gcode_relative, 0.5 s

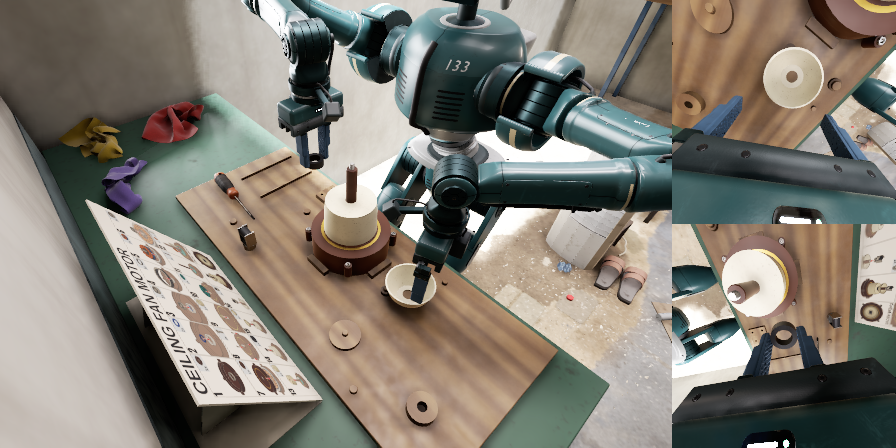R 424 -22 1069, 0 0 -100, 100 -3 0, 35. L 388 256 943, 1 -1 -100, -95 -33 0, 110. Base. Camera 784 460 1485, -46 -54 -71, -75 66 -1

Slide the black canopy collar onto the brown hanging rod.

T1 G91 G1 X-36.1 Y56.8 Z31.0 A0.0 B0.0 C0.0 S31.0
